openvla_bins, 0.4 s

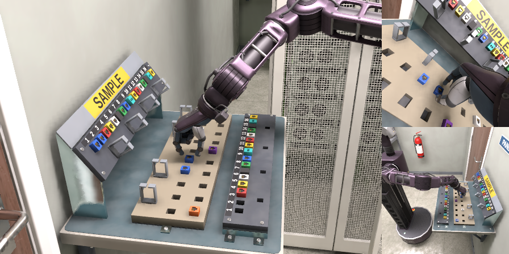R -3 59 1054, 5 88 47, -98 -5 20, 15, tips 13 20 104, 13 59 106, 6 37 62, -8 34 56, -18 33 50. Base. Camera 597, -5 -88 -47

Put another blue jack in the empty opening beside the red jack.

128 137 132 128 128 128 47 128 128 128 128 128 128 128 128 128 128 128 128 128 128 128 128 128 128
